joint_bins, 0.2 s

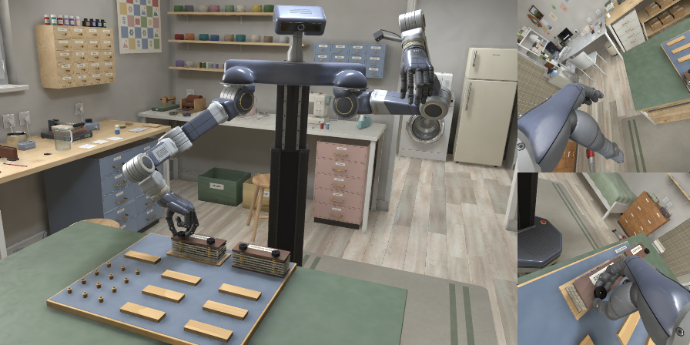R joints 42 66 -62 38 89 -99 -108, 534 -322 915, 0 1 -100, -19 98 1, 20, tips 15 28 124, 24 61 126, 7 64 125, -10 40 66, -21 39 60. L joints 61 100 -32 91 80 -115 26, 442 324 1332, 0 0 -100, -100 0 0, 96, tips 15 12 123, 21 -106 124, 4 -106 125, -13 -107 122, -28 -104 102. Torso joints 637. Base. Camera 1756 -21 1482, -96 -6 -29, -7 100 3

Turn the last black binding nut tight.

139 121 131 146 125 138 151 8 129 132 127 128 127 127 128 127 127 128 128 126 129 128 126 128 128 128 128 128 128 128 255 128 128 128 128 128 128 128 128 128 128 128 128 128 128 128 128 128 128 128
